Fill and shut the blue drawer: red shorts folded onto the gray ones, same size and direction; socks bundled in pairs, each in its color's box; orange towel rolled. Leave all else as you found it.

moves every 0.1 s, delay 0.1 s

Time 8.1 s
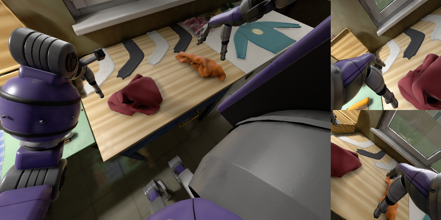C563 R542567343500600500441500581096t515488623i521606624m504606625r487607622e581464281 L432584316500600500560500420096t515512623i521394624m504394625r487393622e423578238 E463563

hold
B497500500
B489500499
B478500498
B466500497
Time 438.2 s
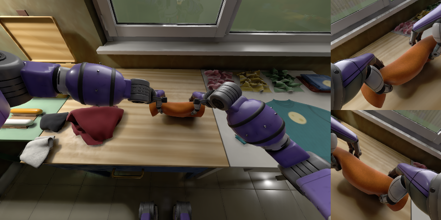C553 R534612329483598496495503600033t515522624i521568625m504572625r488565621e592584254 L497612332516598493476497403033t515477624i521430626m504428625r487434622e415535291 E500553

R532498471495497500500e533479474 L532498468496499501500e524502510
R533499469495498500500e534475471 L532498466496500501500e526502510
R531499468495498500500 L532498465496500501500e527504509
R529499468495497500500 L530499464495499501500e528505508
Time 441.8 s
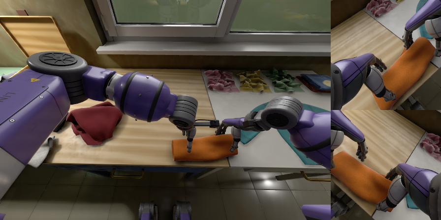C553 R562614290489590458483539590075t515502624i521591625m504592625r487593622e618560230 L525614290509590457477460411075t515498624i521408626m504408626r487408622e442541298 E500553

R501480504507502501500 L500480504507499499500e500485501
R501479505508502501500 L500479505507499499500e499485501
R501479505508501501500 L500479505508498499500
R501480504507501501500 L500481505508499499500
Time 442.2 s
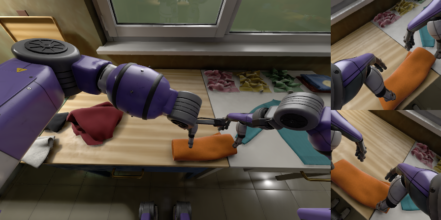C553 R562605292487594470484528595075t515502624i521591625m504592625r487593622e622551227 L525605293512594468479471407075t515498624i521408626m504408626r487408622e442535299 E500553

R500483504507502501500 L500483505507499499500
R499490503505501501500 L500490503504499499500
hold
hold
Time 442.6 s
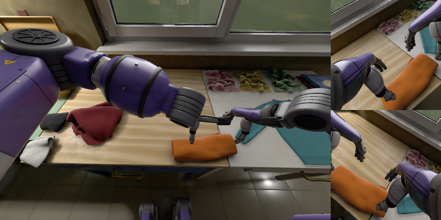C553 R562599294486596478485520597075t515502624i521591625m504592625r487593622e624540226 L525599294514596477480480404075t515498624i521408626m504408626r487408622e441531299 E500553

hold
B500501500
B500505500
B500510500
B500515500
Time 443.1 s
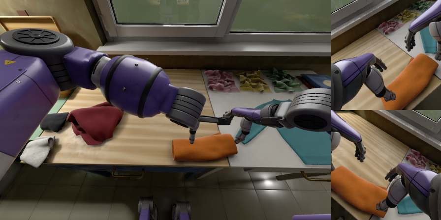C553 R562600294485596478485520597075t515502624i521591625m504592625r487593622e624540226 L525599294513596477480479404075t515498624i521408626m504408626r487408622e441531299 E500553

B500520500
B500524500
B500528500
B500531500
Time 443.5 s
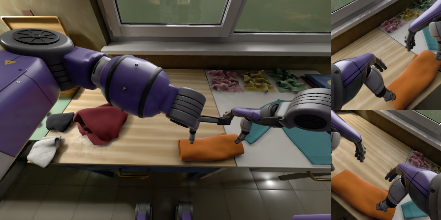C553 R562600294485596478485520597075t515502624i521591625m504592625r487593622e624540226 L525599294513596476480479404075t515498624i521408626m504408626r487408622e441531299 E500553

B500534500
B500535500
B500536500
B500536500
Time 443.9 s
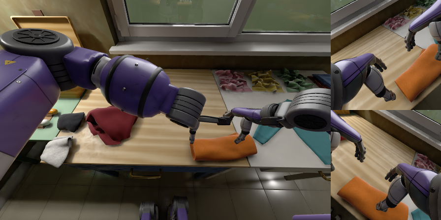C553 R562599294486596478485520597075t515502624i521591625m504592625r487593622e624540226 L525599294514596476480479404075t515498624i521408626m504408626r487408622e441531299 E500553

B500536500
B500535500
B500533500
B500530500
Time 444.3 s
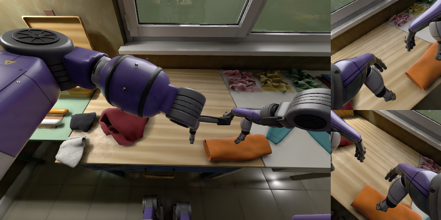C553 R562599294486596478485520597075t515502624i521591625m504592625r487593622e624540226 L525599294514596476480479404075t515498624i521408626m504408626r487408622e442531299 E500553

B500526500
B500522500
L501500500 B500519500
B500514500
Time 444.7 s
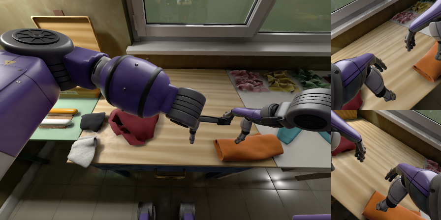C553 R562599294486596478485520597075t515502624i521591625m504592625r487593622e624540226 L525599294514596476480479404075t515498624i521408626m504408626r487408622e441531299 E500553

B500508500
hold
hold
hold
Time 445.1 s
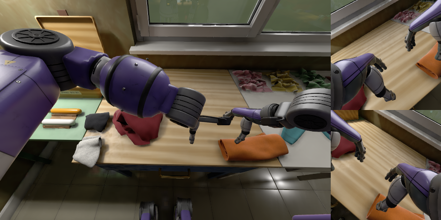C553 R562599294486596478486520597075t515502624i521591625m504592625r487593622e624540226 L525599294514596476480479404075t515498624i521408626m504408626r487408622e442531299 E500553

hold
hold
hold
hold
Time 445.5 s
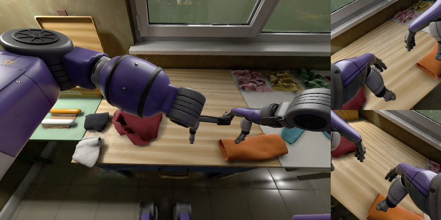C553 R562599294486596478485520597075t515502624i521591625m504592625r487593622e624540226 L525599294514596476480479404075t515498624i521408626m504408626r487408622e441531299 E500553

R497497505501499499500t500504500i500497500m500497500r500498500 L491493507500500501500t500497500i500501500m500502500r500503500
R493494511501498499500t500506500i500495500m500495500r500495500 L480484515500501503500t500495500i500503500m500505500r500505500
R489491515502497498500t500506500m500495500 L471478522500502505500
R487489518502496498500t500504500i500496500m500495500r500495500 L465475526500502506500t500496500i500503500m500505500r500504500
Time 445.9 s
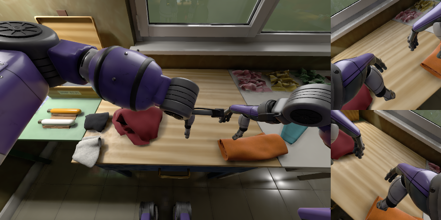C553 R560598297487597479484519597067t515506624i521587625m504588625r487589622e623548227 L519595299510597477480479404069t515495624i521410626m504411626r487412622e437529299 E500553

R486490519503496498500t500505500m500499500 L462476525500502506500t500497500i500503500e468478489
R485491518503496497500t500501500m500498500 L461479523500502506500i500503500e468478487
R485492517503496497500r500499500 L460483519500502506500i500503500
R484494517503495498500 L458487515500502506500t500496500i500501500m500502500
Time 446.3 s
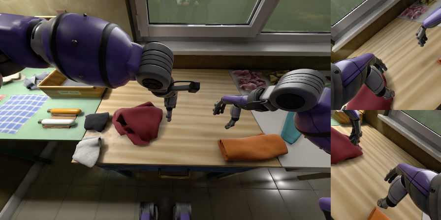C553 R554594305492598482479516596060t515510624i521585625m504585625r487585622e616561238 L502585310501597477479478405062t515491624i521414626m504415626r487415622e423520294 E500553

R484497515502494498500 L458493508500504505500t500499500m500501500
R484498515502494498500 L457497504501506503500t500497500i500501500
R484500514502493498500 L457500502501508501500t500501500
R483500514502492499500 L455501501501510500500e460503469
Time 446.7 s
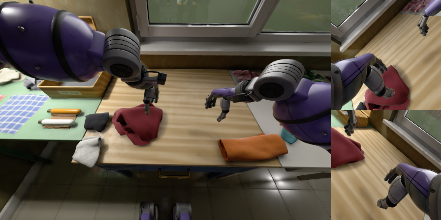C553 R548592312496599485471514595060t515509624i521585625m504585625r487585622e610567248 L483582313494597478473477406058t515489624i521415626m504416626r487415622e408518286 E500553

R483500514502491499500 L454502500501512500500t500502500e459504464
R484500513502491499500 L455502500501512500500e463507463
R483501513503492499500 L453503500501511499500e467509460
R482502512503492499500 L452504499501511499500
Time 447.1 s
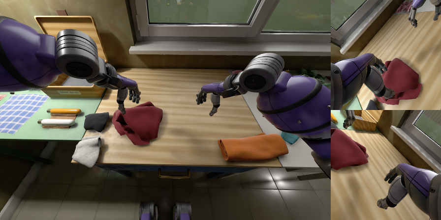C553 R540592318500599487458512590060t515509624i521585625m504585625r487585622e604570256 L463583313491598481457479412060t515490624i521415626m504416626r487415622e391520271 E500553

R481502511502491499500 L450507499501511500500
R482503511502491499500 L450510498501511500500
R482503511502492499500 L449511498502511500500
R482503509502492499500 L450512498502511500500
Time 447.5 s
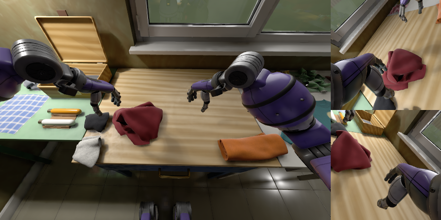C553 R532594324503599491447510584060t515509624i521585625m504585625r487585622e597572263 L441587313490598484443481420060t515491624i521415626m504416626r487415622e379525253 E500553

R485503507502493499500 L459511498501509500500
R489503505501495499500 L469509499501507500500
R494502503 L484505500500504500500
hold
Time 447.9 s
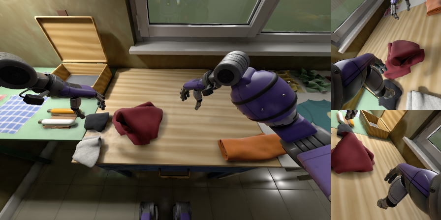C553 R527595326506600493440509579060t515509624i521585625m504585625r487585622e593573267 L425591312488599488434483427060t515491624i521415626m504416626r487415622e374529240 E500553

L500500500
hold
R499499499t500503500i500497500m500497500r500497500
R488496498501498501500t500509500i500492500m500492500r500492500 L497499500500501500500
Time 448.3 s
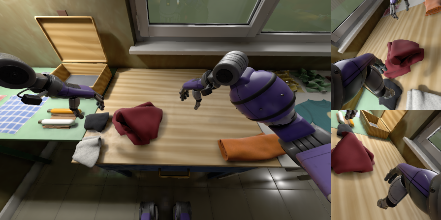C553 R526595327506600493440509579060t515509624i521584625m504584625r487585622e592573268 L425591312488598487433483428060t515491624i521415626m504416626r487415622e374529240 E500553

R476493496501497501500t500512500i500488500m500488500r500488500 L494498501
R464491494500496500500t500503500i500496500m500496500r500494500 L491497501500502500500
R456491492500494500500t500505500i500497500m500499500r500495500 L489496501500503500500
R453492492501494501500t500499500i500497500m500498500 L489495501500503500500
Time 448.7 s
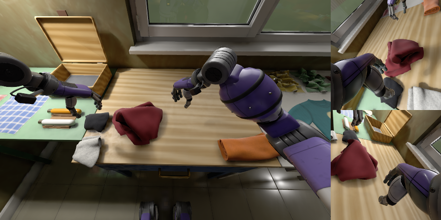C553 R514592325505600494435508576042t515518624i521575626m504575625r487575622e586574272 L422590313488598488431483429060t515491624i521415626m504416626r487415622e374529239 E500553

R453493492501494501500t500503500i500495500m500495500r500497500 L489496501500503500500
R452494492501493501500t500504500r500498500 L489496500500503500500
R452496492501493501500t500507499i500497499m500499500 L488496500500502500500
R451498492501494501500t500501500i500499500m500499500 L489496501500502500500
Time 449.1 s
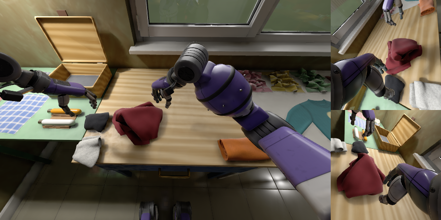C553 R493589321505600495428507569034t515522624i521570625m504571625r487571622e571574280 L417588313487599488428483432060t515491624i521415626m504416626r487415622e374529238 E500553

R451500491501494502500t500501500i500498500 L490496502501503500500
R450502492501494502500t500506499i500496499m500497499 L489496502501504499500
R448503492502494502500t500500501i500501500m499500500 L489496501500504499500
R449505492502494502500 L490496501501503499500
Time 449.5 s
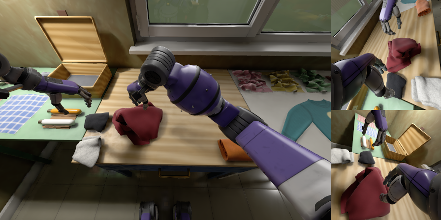C553 R471589318503600497422505562026t515527624i521567625m504569625r487571622e555574285 L412586314488599490425484436060t515491624i521415626m504416626r487415622e373529236 E500553

R451507492501494502500m500501501 L490496501501503499500
R458510493501494502500t500499500e474496502 L490497501501503499500
R465513494502495502500e484491505 L491499501
R477518496e495492504 L493500500500501500500
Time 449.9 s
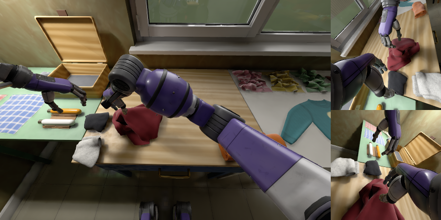C553 R451593315502600499417502555031t515524625i521570625m504571626r487571622e539572286 L408585314489599492422486439060t515491624i521415626m504416626r487415622e373529235 E500553

R487521497e500495502 L495499500500501500500
R496514499500500501500e503500501 L497500500
Re503501500
R500500500
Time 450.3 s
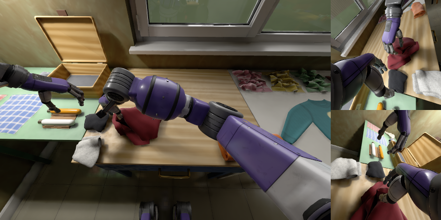C553 R446599314501600500416501554032t515524625i521570625m504570626r487571622e537570287 L406585314489599492421486440060t515491624i521415626m504416626r487415622e373529235 E500553

hold
R500502500
R500507500e503497502
R500513500e505495504
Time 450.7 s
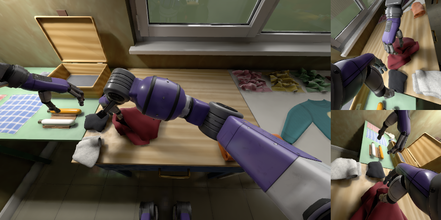C553 R446600314500600500416500554032t515524625i521570625m504570626r487571622e538570287 L406585314489599492421486440060t515491624i521415626m504416626r487415622e373529235 E500553

R499515501e504499501
R499516501
R500516500
R500514500
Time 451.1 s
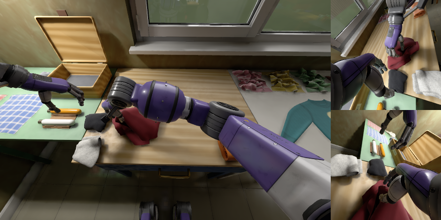C553 R445607314500600500416500554032t515524625i521570625m504570626r487571622e539570287 L406585314489599492421486440060t515491624i521415626m504416626r487415622e373529235 E500553

R500509500
hold
hold
R500500500
Rt500504500i500498500m500497500r500497500
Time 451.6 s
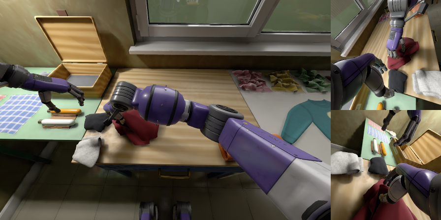C553 R445610314500600500416500554032t515524625i521570625m504570626r487571622e539572286 L406585314489599492421486440060t515491624i521415626m504416626r487415622e373529235 E500553

Rt500506500i500495500m500494500r500495500
Rt500506500r500495500
Rt500505500i500495500m500494500r500495500
Rt500505500i500495500m500494500r500495500
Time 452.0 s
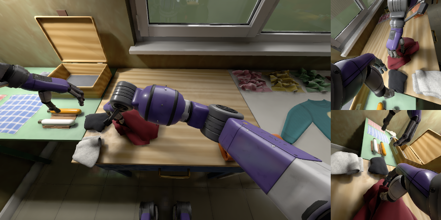C553 R445610314500600500416500554021t515530625i521566625m504565626r487566622e539572286 L406585314489599492421486440060t515491624i521415626m504416626r487415622e373529235 E500553

Rt500505500i500495500m500494500r500495500
Rt500505500i500495500m500494500r500494500
Rt500505500i500495500m500494500r500494500
Rt500506500i500495500m500494500r500494500
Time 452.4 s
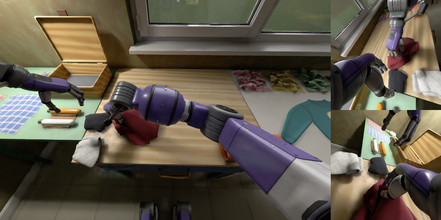C553 R445610314500600500416500554008t515535625i521559626m504557626r487559622e539572286 L406585314489599492421486440060t515491624i521415626m504416626r487415622e373529235 E500553

Rt500506500i500494500m500494500r500494500
Rt500507499i500494500m500493499r500494500
Rt500509499i500493499m500492499r500494500
Rt500505498i499491498r500494499
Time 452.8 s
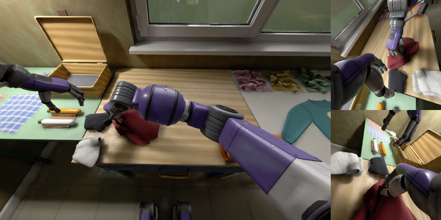C553 R445610314500600500416500554003t515536626i522555627m504552627r487551622e539572286 L406585314489599492421486440060t515491624i521415626m504416626r487415622e373529235 E500553

Rt500511497i499493498m500495497
Rt501520494i499489496m501493496
Rt502528490i499487495m501492495
Rt503530489i498487495m501491495
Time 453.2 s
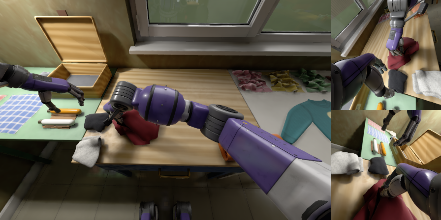C553 R445610314500600500416500554001t515535627i522550626m504551627r487547621e539572286 L406585314489599492421486440060t515491624i521415626m504416626r487415622e373529235 E500553

Rt503531489m501490495
hold
hold
R502490501500500501500
R506479502501501502500
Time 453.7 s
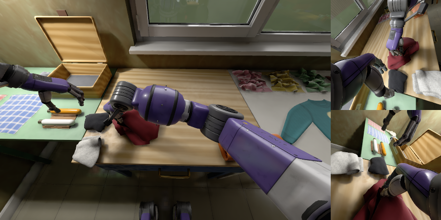C553 R445610314500600500416500554001t514536626i519552626m504551627r487547621e539572286 L406585314489599492421486440060t515491624i521415626m504416626r487415622e373529235 E500553

R509470504502502503500
R511464504502503503500
R513463505502503503500
R515464506502502503500e515487508
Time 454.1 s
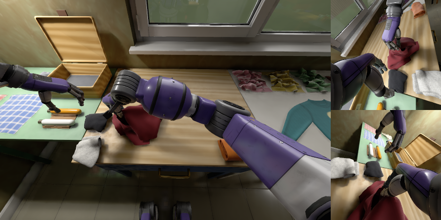C553 R449598316496600502418496556001t514536626i519552626m504551627r487547621e543569289 L406585314489599492421486440060t515491624i521415626m504416626r487415622e373529235 E500553

R517467506502503503500e516486507
R518468507503504503500
R520469508502504503500
R522469509502504502500
